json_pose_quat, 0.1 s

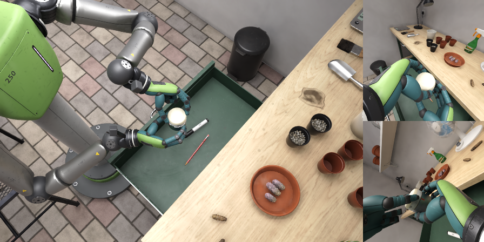R 559 33 304, 50 86 9, 86 -50 0, 55, tips 14 10 124, 21 80 125, 4 80 125, -12 73 122, -28 75 109. L 558 44 341, 46 -46 -76, -71 -70 -1, 54, tips 15 -12 124, 24 -80 125, 7 -82 126, -10 -43 56, -22 -42 51. Camera 685 -278 1124, -12 36 -92, 95 30 -1
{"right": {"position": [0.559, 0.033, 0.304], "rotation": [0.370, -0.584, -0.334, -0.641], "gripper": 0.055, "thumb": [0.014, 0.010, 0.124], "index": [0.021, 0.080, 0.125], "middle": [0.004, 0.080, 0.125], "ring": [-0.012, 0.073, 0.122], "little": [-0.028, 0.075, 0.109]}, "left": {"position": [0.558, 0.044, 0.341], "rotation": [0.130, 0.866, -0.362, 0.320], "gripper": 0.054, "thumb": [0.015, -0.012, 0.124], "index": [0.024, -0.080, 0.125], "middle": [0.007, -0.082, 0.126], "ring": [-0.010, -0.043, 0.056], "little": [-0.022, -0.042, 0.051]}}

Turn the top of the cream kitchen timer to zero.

{"right": {"position": [0.560, 0.033, 0.302], "rotation": [0.351, -0.593, -0.317, -0.651], "gripper": 0.040, "thumb": [0.016, 0.047, 0.116], "index": [0.020, 0.059, 0.121], "middle": [0.004, 0.067, 0.122]}, "left": {"position": [0.558, 0.046, 0.342], "rotation": [0.116, 0.881, -0.323, 0.325], "gripper": 0.000, "thumb": [0.019, -0.049, 0.115], "index": [0.022, -0.061, 0.122], "middle": [0.006, -0.064, 0.120], "ring": [-0.011, -0.042, 0.056], "little": [-0.021, -0.041, 0.052]}}
